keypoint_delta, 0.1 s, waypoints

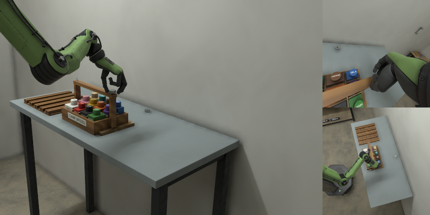R -181 377 1340, -3 100 4, 100 3 0, 32, tips 15 23 124, 24 70 125, 6 70 125, -10 40 66. Base. Camera 557, 1 32 95, 100 -4 0

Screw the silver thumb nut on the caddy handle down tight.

R482500520544501441523494488t500500500i500500500m499500500r500500499 B500500500
